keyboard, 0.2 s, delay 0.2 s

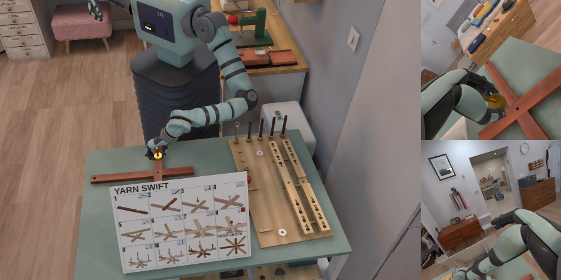R -321 590 1159, 75 42 -52, -56 -4 -83, 81, tips 13 -10 103, 18 89 104, 3 90 105. L -203 1071 962, 1 100 1, 99 -1 14, 23, tips 13 -20 104, 20 -56 105, 5 -55 106. Base. Camera 1185, 0 72 70, 100 1 0

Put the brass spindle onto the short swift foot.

L> a1 f15 w1 x15
